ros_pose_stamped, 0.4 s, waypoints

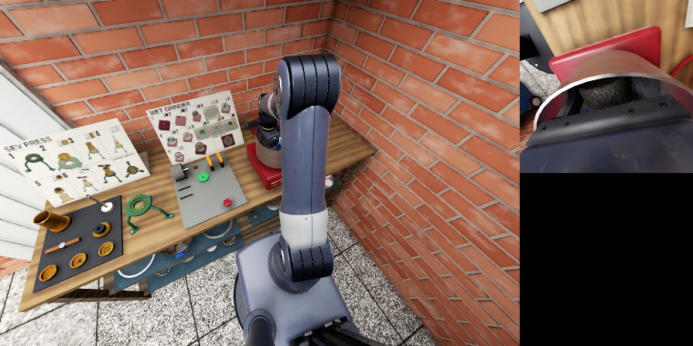R 531 -73 176, 0 0 -100, 99 16 0, 85. Base. Camera 10 131 757, 55 -18 -81, -31 -95 0
pose: {position: {x: 0.5314, y: -0.0726, z: 0.1760}, orientation: {x: -0.648, y: -0.761, z: 0.003, w: 0.001}}
gripper: {position: 0.0852}
base: {forward: 0.0000, left: 0.0000, turn_left: 0.000}

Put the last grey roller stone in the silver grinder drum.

pose: {position: {x: 0.5303, y: -0.0725, z: 0.1813}, orientation: {x: -0.648, y: -0.761, z: 0.002, w: 0.001}}
gripper: {position: 0.0923}
